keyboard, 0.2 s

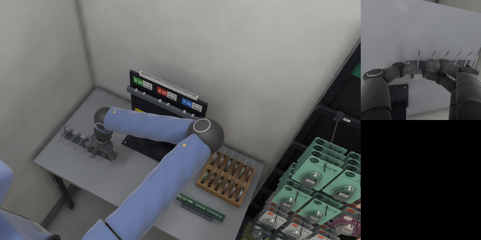R -266 1445 782, -17 98 13, -88 -21 42, 19, tips 0 -22 159, 15 20 160, -15 20 160. Base. Camera 1533, 6 82 56, 100 -8 0

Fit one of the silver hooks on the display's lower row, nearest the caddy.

> f11 x1
